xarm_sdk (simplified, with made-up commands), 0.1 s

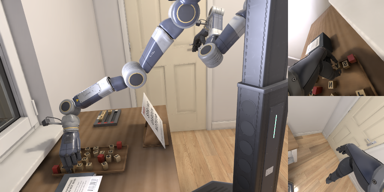R 422 -165 335, 0 0 -100, 100 0 0, 96, tips 15 -12 123, 21 106 124, 4 106 125, -13 107 122, -28 104 102. L 179 719 30, 0 1 -100, 93 -38 0, 14, tips 15 -27 124, 15 -67 126, 7 -43 74, -10 -40 66, -21 -39 59. Base. Camera -587 724 550, 85 -40 -34, -46 -88 -10
right.set_servo_cartesian([422.1, -165.0, 334.6, -179.9, 0.2, 90.0])
right.set_gripper_position(850)
right.move_thumb(14.9, -12.0, 123.1)
right.move_index(21.1, 105.6, 124.2)
right.move_middle(3.9, 106.3, 125.3)
right.move_ring(-12.6, 106.7, 121.6)
right.move_little(-28.2, 104.3, 102.2)
left.set_servo_cartesian([178.5, 719.5, 29.9, -179.7, -0.2, 67.8])
left.set_gripper_position(121)
left.move_thumb(14.8, -26.5, 124.3)
left.move_index(15.0, -66.8, 125.7)
left.move_middle(6.6, -43.5, 73.9)
left.move_ring(-10.2, -40.2, 65.7)
left.move_little(-21.4, -38.8, 59.5)
base.move(0.0, 0.0, 0.0)

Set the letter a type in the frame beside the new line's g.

right.set_servo_cartesian([422.2, -165.0, 334.6, -179.9, 0.1, 90.0])
left.set_servo_cartesian([178.6, 719.4, 29.9, -179.7, -0.1, 67.9])
left.set_gripper_position(52)
left.move_thumb(14.8, -31.5, 124.3)
left.move_index(14.9, -60.8, 125.7)
left.move_middle(6.5, -43.2, 73.6)
left.move_ring(-10.3, -40.4, 65.6)
left.move_little(-21.2, -39.5, 58.6)
